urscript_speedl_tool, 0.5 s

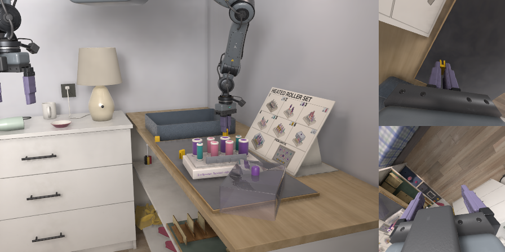R -475 151 957, 0 100 0, -98 0 21, 94. L 162 407 1608, 1 100 0, -78 1 -63, 12. Base. Camera 484, 0 24 97, 100 1 0

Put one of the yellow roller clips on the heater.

speedl(in_tool([0.000, 0.000, 0.000, 0.00, 0.00, 0.00]), a=5) # right
rq_move(0) # right
speedl(in_tool([0.097, 0.072, -0.183, 0.00, 0.00, -0.55]), a=5) # left
rq_move(255) # left
set_base([0.000, 0.000, 0.000])
